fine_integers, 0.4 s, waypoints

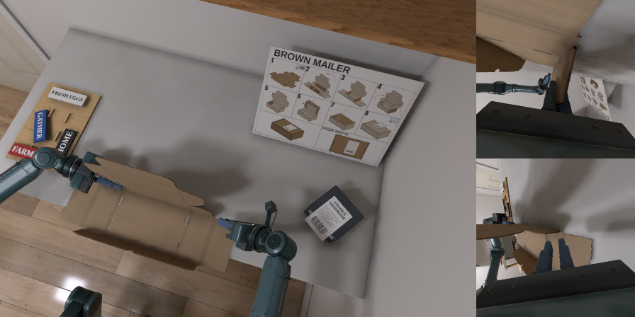R 586 -297 862, 12 76 -64, 27 -65 -72, 14. L 579 39 859, 6 -94 -33, 100 7 -2, 3. Base. Camera 451 -385 1792, 33 12 -93, 36 -93 0
58627,-29688,86247,-22683,-2461,-2790,1359,57943,3914,85929,13855,15020,-10053,250,0,0,0

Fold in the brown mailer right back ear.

62015,-24356,84251,-22293,358,-1945,1359,57984,3928,85891,13885,14979,-10022,0,-13,-1,-2
